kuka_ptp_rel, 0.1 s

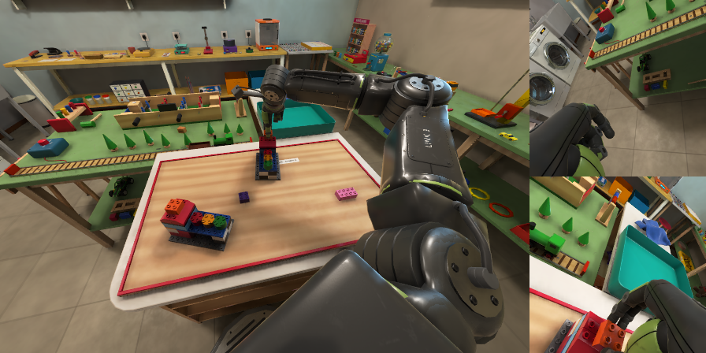R joints 115 61 -112 95 67 -76 72, 552 -396 141, -1 0 -100, 82 -58 0, 26, tips 15 23 124, 24 64 125, 7 64 125, -10 43 56, -22 42 51. L joints -37 132 22 95 97 -39 46, 548 374 130, -4 -1 -100, -99 -16 4, 33, tips 15 -14 110, 15 -80 111, 6 -44 74, -10 -41 66, -22 -40 59. Torso joints 315. Base. Head -36 45. Camera 88 -48 486, 57 -41 -71, -58 -81 0

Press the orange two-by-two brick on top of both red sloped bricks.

R: PTP_REL {A1 -0.34, A2 -0.31, A3 -0.06, A4 -0.30, A5 -0.16, A6 -0.03, A7 0.58}
R: GRIP(10.8)
L: GRIP(33.7)
